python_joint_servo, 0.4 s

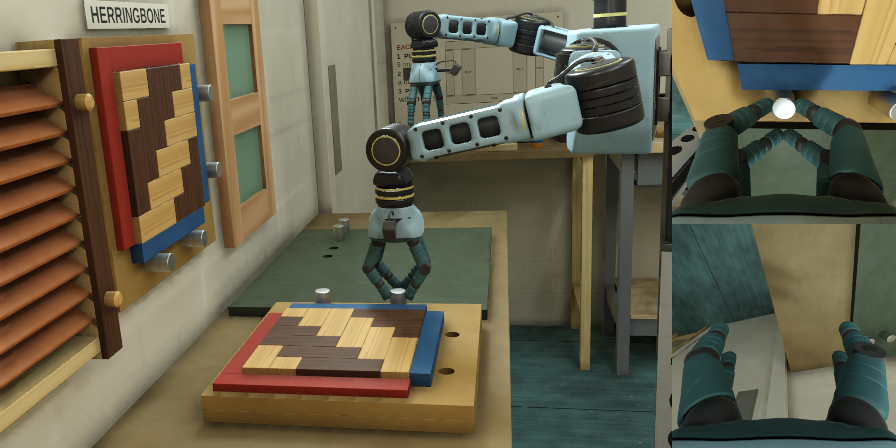R joints 106 45 -93 94 102 -97 -40, 493 -195 249, 0 0 -100, 0 100 0, 112, tips 19 -66 131, 19 66 131, -19 66 131, -19 -66 131. L joints 92 108 -104 105 -94 78 10, 310 549 72, 0 1 -100, 98 22 0, 19, tips 18 18 131, 19 -18 131, -19 -7 127, -19 6 127. Torso joints 748. Base. Camera -84 1612 462, 41 -88 -24, -91 -41 -7
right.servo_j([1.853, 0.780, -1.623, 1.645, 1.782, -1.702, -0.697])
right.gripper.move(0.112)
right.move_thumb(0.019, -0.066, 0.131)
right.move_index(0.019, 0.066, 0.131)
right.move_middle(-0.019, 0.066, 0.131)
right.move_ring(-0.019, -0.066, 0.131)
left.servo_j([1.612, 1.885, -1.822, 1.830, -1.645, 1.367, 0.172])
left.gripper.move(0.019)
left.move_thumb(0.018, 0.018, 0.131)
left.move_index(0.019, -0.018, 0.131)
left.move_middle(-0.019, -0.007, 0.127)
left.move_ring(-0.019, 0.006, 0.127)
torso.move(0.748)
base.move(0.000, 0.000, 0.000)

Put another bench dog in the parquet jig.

left.servo_j([1.612, 1.885, -1.822, 1.828, -1.643, 1.367, 0.179])
left.move_thumb(0.018, 0.019, 0.131)
left.move_index(0.019, -0.019, 0.131)
left.move_middle(-0.019, -0.008, 0.127)
left.move_ring(-0.019, 0.008, 0.127)
